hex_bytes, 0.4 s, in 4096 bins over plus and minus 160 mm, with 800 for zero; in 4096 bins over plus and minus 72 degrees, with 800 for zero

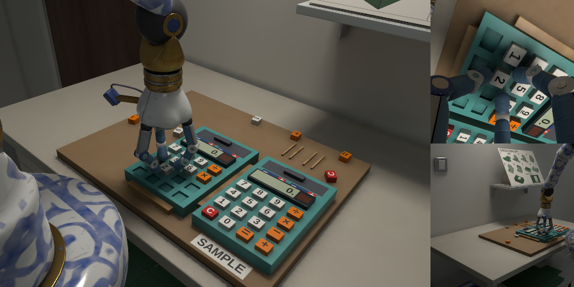R -72 387 529, -1 100 2, 66 -1 75, 28, tips 0 -22 147, 19 11 147, -19 11 147. Base. Camera 1252, 3 55 84, 100 -5 0

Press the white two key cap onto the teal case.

70F7537D380E7E5801CC98008008008008008008117F8801800800800
